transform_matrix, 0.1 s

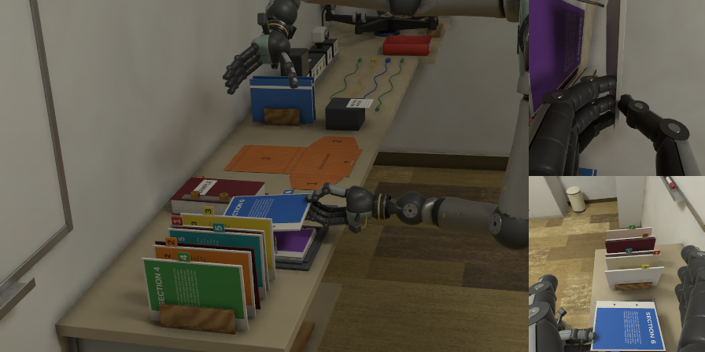R 689 78 410, 1 88 -48, 100 -1 -1, 126, tips 0 -75 145, 23 74 147, 0 74 147, -23 74 147. L 590 55 110, 100 -1 0, 0 14 99, 0, tips 0 9 145, 23 -8 146, 0 -8 146, -23 -7 146. Base. Camera 157 1902 956, 26 -89 -38, -96 -26 -6
right matrix: 0.011 1.000 0.007 0.689 0.476 -0.012 0.879 0.078 0.879 -0.006 -0.476 0.410; gripper: 0.126; thumb: 0.000 -0.075 0.145; index: 0.023 0.074 0.147; middle: 0.000 0.074 0.147; ring: -0.023 0.074 0.147
left matrix: 0.015 -0.001 1.000 0.590 0.990 0.140 -0.014 0.055 -0.140 0.990 0.003 0.110; gripper: 0.000; thumb: 0.000 0.009 0.145; index: 0.023 -0.008 0.146; middle: 0.000 -0.008 0.146; ring: -0.023 -0.007 0.146
base: 0.000 0.000 0.000

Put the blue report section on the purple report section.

right matrix: 0.010 1.000 0.007 0.689 0.477 -0.012 0.879 0.078 0.879 -0.006 -0.477 0.410
left matrix: 0.011 -0.036 0.999 0.589 0.992 0.129 -0.006 0.054 -0.128 0.991 0.037 0.104; thumb: 0.000 -0.020 0.126; index: 0.023 0.007 0.139; middle: 0.000 0.008 0.139; ring: -0.023 0.008 0.138
